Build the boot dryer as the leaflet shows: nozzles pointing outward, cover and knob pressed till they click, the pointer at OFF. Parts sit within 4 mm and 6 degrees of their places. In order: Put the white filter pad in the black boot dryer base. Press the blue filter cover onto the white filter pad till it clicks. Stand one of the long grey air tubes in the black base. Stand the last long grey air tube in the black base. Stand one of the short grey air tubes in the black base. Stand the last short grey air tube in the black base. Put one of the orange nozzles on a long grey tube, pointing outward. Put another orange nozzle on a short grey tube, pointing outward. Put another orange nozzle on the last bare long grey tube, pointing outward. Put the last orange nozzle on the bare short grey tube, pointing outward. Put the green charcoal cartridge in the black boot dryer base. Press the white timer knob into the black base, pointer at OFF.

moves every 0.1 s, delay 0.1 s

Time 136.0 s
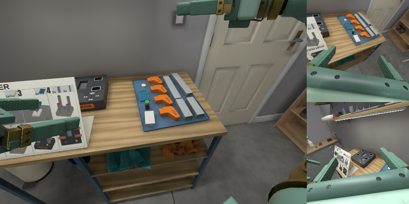C541 R521508348415513552552497585110e611558311 L453547302538557573590497456110e375545230 E471541

hold
E510497
E535488
E566478
E588471
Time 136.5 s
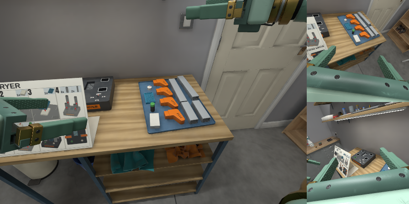C540 R529508345420513558558497581110e617559302 L459547305543557569586497449110e375546239 E475539

E591470
E572476
hold
hold
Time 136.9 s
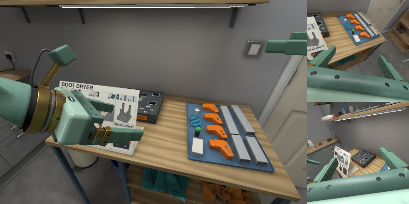C533 R567511327445513583583497556110e634561256 L487549314565557550562497422110e386548282 E496533

hold
hold
hold
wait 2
R499510509499499499496
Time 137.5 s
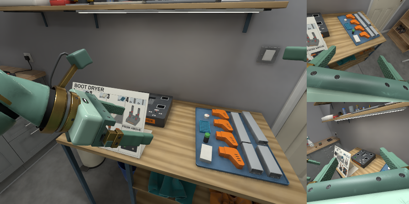C532 R571511324448513585585497552110e635561251 L490549315567557547559497420110e388548286 E498532

R498521519497497499500
R498531528496495498500 L500500500
R498539532494493496500
R497547529493491495500
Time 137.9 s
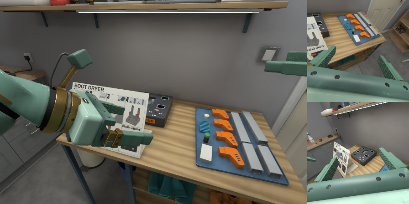C532 R570521334444518581582497557106e634564252 L490550315567557547559497420110e388548286 E498532

R497552524492490495500
R498555519492489494500
R498556516492488493500e494510507
R498557514491488492500e494508509
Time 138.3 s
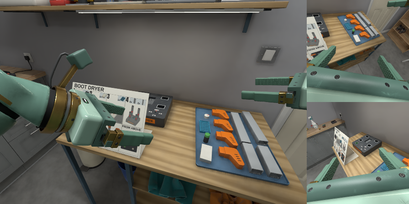C532 R569545344434532568571498570106e632568254 L490550315567557547559497420110e388548286 E498532

R498556513492489491500e493507511
R498558511492488491500
R499558510492488491500
R500557510493489491500
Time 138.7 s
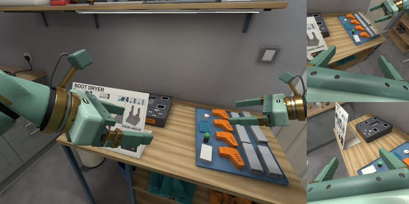C532 R568570350428549550557499582106e629572259 L490550315567557547559497420110e388548286 E498532

R499557510494490491500
R499556511495491491500
R498555511496492492500
R497551510497494493500
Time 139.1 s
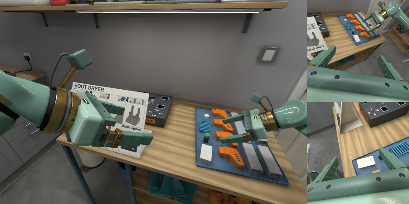C532 R568596355429562534543500590106e623575266 L490550315567557547559497420110e388548286 E498532

R496545508498495495500
R493536506 L500499499
R492526504500500498500
R494514502
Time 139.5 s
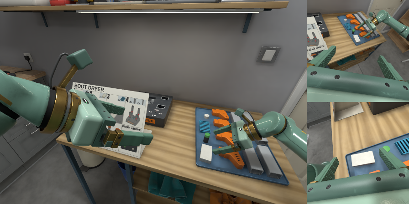C532 R565614359431566528537501593106e617580272 L490550315567557547559497420110e388548286 E498532

R498504500
hold
hold
hold
hold
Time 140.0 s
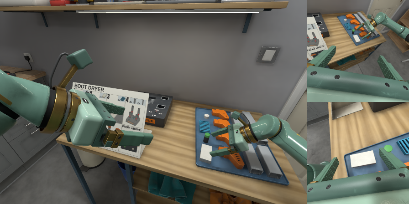C532 R564616359431567528538500592106e616582272 L490550315567557547559497420110e388548286 E498532

R502510502
R503521504e491510502
R498527505500500501500
R493528505
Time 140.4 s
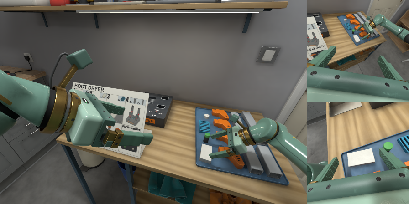C532 R565622360431567528538500592106e614584273 L490550315567557547559497420110e388548286 E498532

R492524504
R493517502
R496508501
R499502500
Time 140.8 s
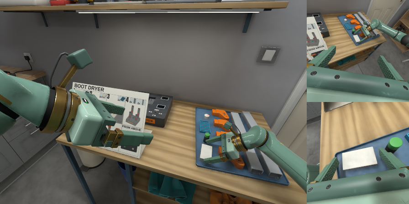C532 R562632362431567528538500593106e609588275 L490549315567557547559497420110e388548286 E498532

hold
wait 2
R500500500500500500460
R500500500500500500460
R500499500500500500460
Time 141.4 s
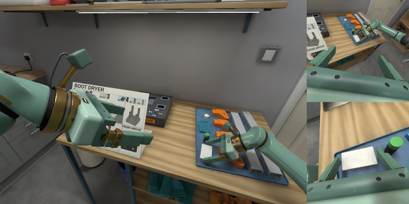C532 R562632362431567528538500592087e608588275 L490549315567557547559497420110e388548286 E498532

R500499499500500500490
R500499499501500500490
R500500500501500500490
R500500500500500500500
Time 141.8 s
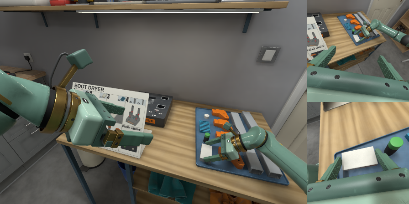C532 R562632362431566529538500592087e609588274 L490549315567557547559497420110e388548286 E498532

hold
hold
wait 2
R500487499
R500474499
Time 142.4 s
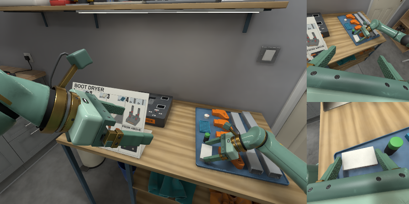C532 R562632362431567528538500592087e608588275 L490550315567557547559497420110e388548286 E498532

R500463500
R500457500
R500458500
R500461500
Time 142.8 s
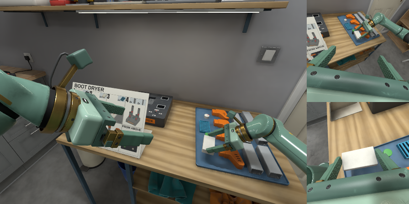C532 R562615362431567529538500592087e613583275 L490549315567557547559497420110e388548286 E498532

R500467500
R500474499
R499486499
hold
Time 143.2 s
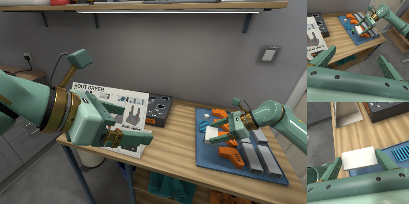C532 R562602362431567529538500592087e616577276 L490550315567557547559497420110e388548286 E498532

R500499500
hold
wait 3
B502501502
B505502504
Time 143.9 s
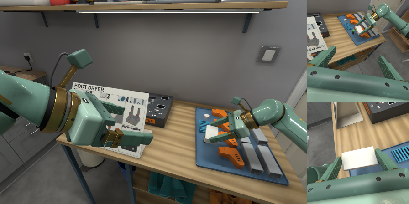C532 R562602362431566529538500592087e616577276 L490549315567557547559497420110e388548286 E498532

B507503505
B509504507
B512504509
B514505510
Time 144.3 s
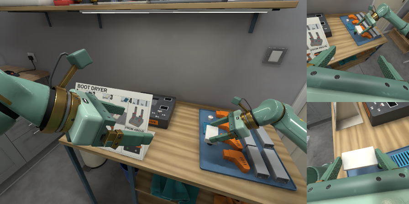C532 R562602362431566529538500592087e616577275 L490549315567557547559497420110e388548286 E498532

B516507512
B518507513
B519508515
B521509516
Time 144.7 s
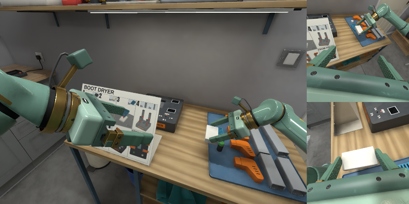C532 R562602362431566529538500592087e617577275 L490549315567557547559497420110e389548286 E498532

B523509517
B524510518
B525510519
B526511520
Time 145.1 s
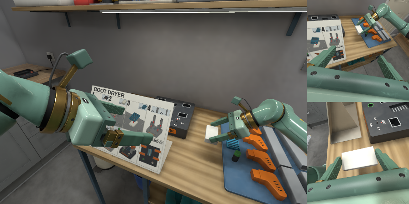C532 R562602362431566529538500592087e617577274 L490549315567557547559497420110e389548285 E498532

B527511521
B528511521
B527511521
B528512521
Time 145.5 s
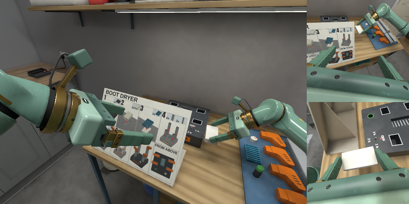C532 R562602362431567529538500592087e617577274 L490550315567557547559497420110e389548285 E498532

B528512521
B527511521
B527511520
B526510519
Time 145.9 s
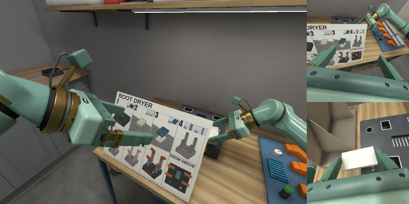C532 R562602362431567528538500592087e617577274 L490550315567557547559497420110e389548285 E498532

B524510519
B523510518
B523509517
B521508516
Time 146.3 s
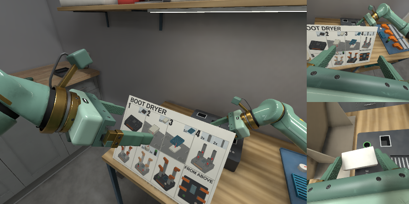C532 R562602362431567529538500592087e617577274 L490549315567557547559497420110e389548286 E498532

B519508514
B517507513
B515506511
B513505510
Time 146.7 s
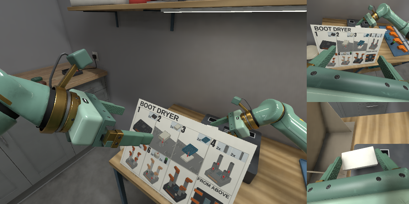C532 R562602362431567528538500592087e617577275 L490550315567557547559497420110e389548286 E498532

B511504509
B509504507
B506503504
B504501503
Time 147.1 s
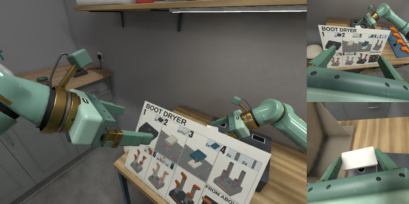C532 R562602362431567528538500592087e616577276 L490550315567557547559497420110e388548286 E498532

hold
hold
hold
hold
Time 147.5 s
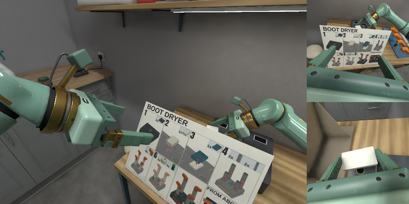C532 R562602362431566529538500592087e616577276 L490550315567557547559497420110e388548286 E498532

E492501
E471502
E439505
E406507
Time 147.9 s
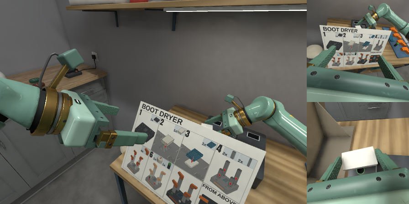C532 R553602366429566524532500595087e613577284 L484549314564557552565497424110e385548278 E494532

E380509
E366510
E365510
E379509
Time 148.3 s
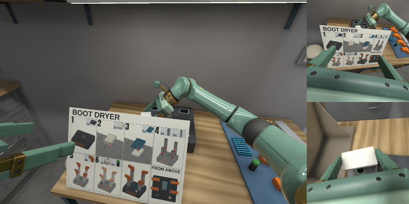C534 R481601374427566487482500598087e573576332 L446549296531557576593497465110e376548217 E465534

E407507
E442504
hold
hold
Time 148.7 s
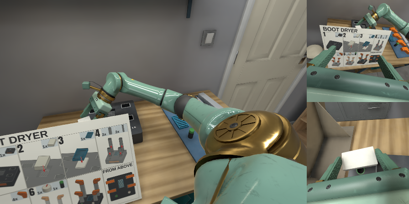C536 R428601356437566460446500584087e529575352 L426548271499557582600497503110e391547171 E443536

hold
hold
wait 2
R505499512500502500500
R510499526500504500500
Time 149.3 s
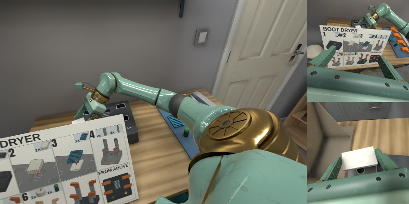C536 R425601355438566458444500583087e527575353 L425548269498557582600497505110e393547168 E442536

R514498539500508500500
R517498547500511500500
R518499551501512500500
R519500552501513500500
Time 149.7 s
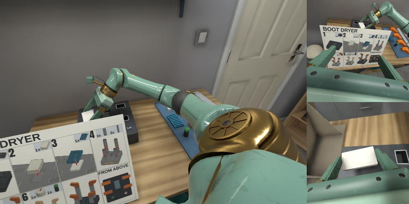C536 R431600370434566465453500588087e530573354 L425548269498557582600497505110e393547168 E442536

R517506546500511500500
R513513535500508499500
R507521520
R502523506
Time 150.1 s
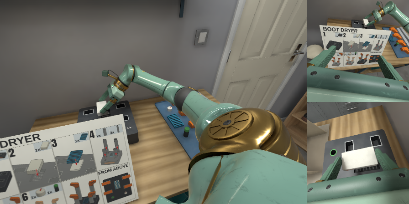C536 R438603390429567476468501595087e531570355 L425548269498557582600497505110e392547168 E442536

R500515500
R500505499
hold
hold
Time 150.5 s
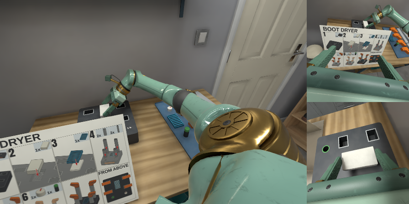C536 R439610392430567477469500595087e530572354 L425548269498557582600497505110e393547168 E442536

hold
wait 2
R500498499
hold
R501499500
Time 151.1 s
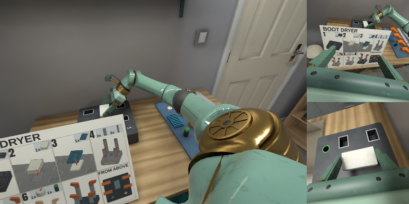C536 R439609391430567476468500595087e530572354 L425548269498557582600497505110e393547168 E442536

hold
hold
R498502501501501500500
R496505502
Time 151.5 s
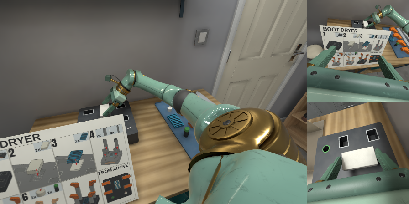C536 R439610392430567477469500595087e530572354 L425548269498557582600497505110e393547168 E442536

R497506501
R499504501
R501502500
hold
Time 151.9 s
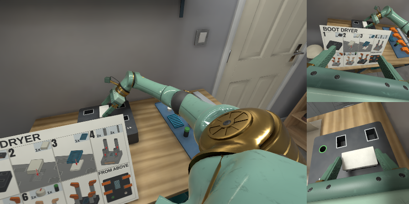C536 R438612392430567478469500595087e528573354 L425548269498557582600497505110e393547168 E442536

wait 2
R500500500
R500501500500501500500
R500502499
R501504499
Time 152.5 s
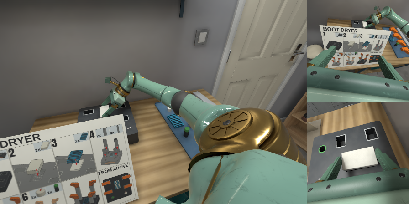C536 R438613392429567478470500595087e529573354 L425548269498557582600497505110e393547168 E442536

R500505500
R500505500
R500505499
R500505499
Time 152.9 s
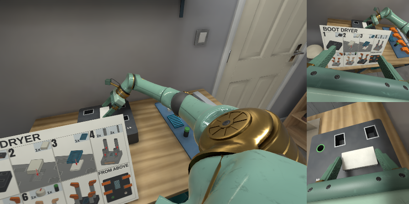C536 R438615392429567478470500595087e528574353 L425548269498557582600497505110e393547168 E442536

R500507500
R500506500
R500505500
R500505500
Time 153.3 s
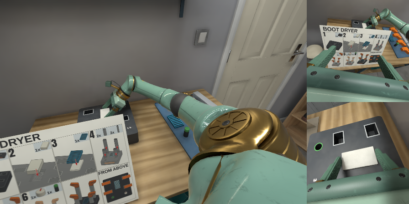C536 R438617392429567478470500595087e528575353 L425548269498557582600497505110e393547168 E442536

R500505500
R500507500
R500500500500500500500
hold
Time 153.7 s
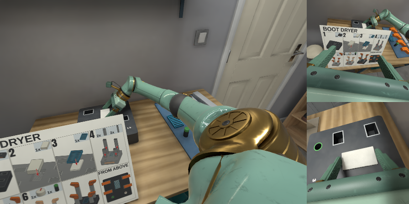C536 R438618393429567477470500595087e527575353 L425548269498557582600497505110e392547169 E442536

hold
hold
hold
R500500500500500500519
hold
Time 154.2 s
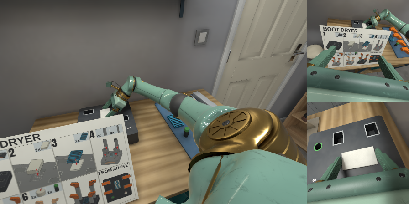C536 R438618392429567477470500595087e527575353 L425548269498557582600497505110e393547168 E442536

hold
hold
hold
R504492501
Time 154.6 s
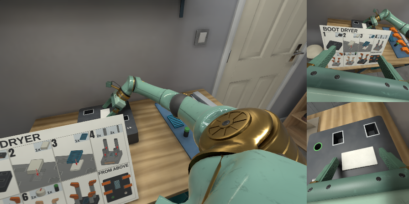C536 R438618392429567478470500595106e527575353 L425548269498557582600497505110e393547168 E442536

R511478503
R527474504500500499500
R546482504501499497504
R559490505502498496500
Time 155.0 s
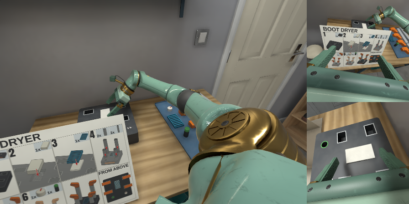C536 R446610394430568478470500595106e534572355 L425548269498557582600497505110e393547168 E442536

R565495505502497495500
R566500504501497494500
R566502504501497493500
R567503504502497493500
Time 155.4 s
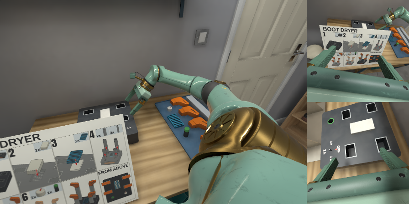C536 R473609396436574478467500594110e554564355 L425548269498557582600497505110e393547168 E442536

R566503504502497495500
R565503503501497497500
R564503503500498498500
R564504504
